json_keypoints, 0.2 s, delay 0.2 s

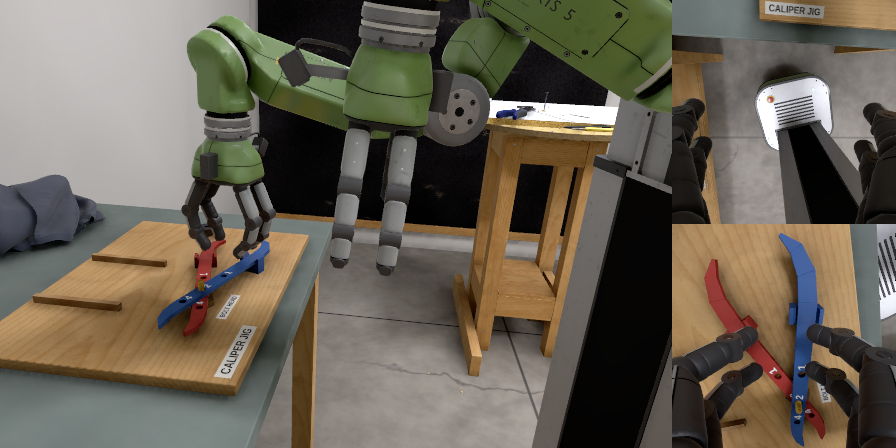R 447 -174 67, 2 -1 -100, -87 50 -2, 39, tips 18 -29 146, 18 27 146, -18 27 146, -18 -28 146. L 303 81 195, 6 -10 -99, -23 -97 9, 126, tips 18 74 147, 18 -74 147, -18 -74 147, -18 74 147. Base. Camera 396 509 349, -14 -93 -35, -99 13 4
{"right": {"points": [445.0, -172.4, 186.9, 472.6, -188.5, 67.5, 421.2, -158.9, 66.4], "thumb": [18.0, -28.6, 145.7], "index": [18.4, 26.7, 146.0], "middle": [-18.4, 26.5, 146.4], "ring": [-18.4, -27.6, 146.0]}, "left": {"points": [295.0, 93.2, 313.7, 285.9, 10.0, 200.9, 319.6, 151.6, 188.3], "thumb": [18.4, 74.0, 146.6], "index": [18.4, -74.1, 146.5], "middle": [-18.4, -74.1, 146.5], "ring": [-18.4, 74.1, 146.5]}, "base": [0.0, 0.0, 0.000]}

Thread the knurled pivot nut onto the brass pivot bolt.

{"right": {"points": [481.7, -263.5, 190.5, 510.9, -269.3, 70.3, 451.0, -258.1, 70.7], "thumb": [18.0, -28.5, 146.0], "index": [18.4, 27.7, 146.1], "middle": [-18.4, 28.5, 146.4], "ring": [-18.4, -29.0, 146.2]}, "left": {"points": [295.4, 92.5, 313.7, 286.3, 9.4, 200.8, 319.9, 151.1, 188.4]}, "base": [0.2, 0.1, 0.000]}
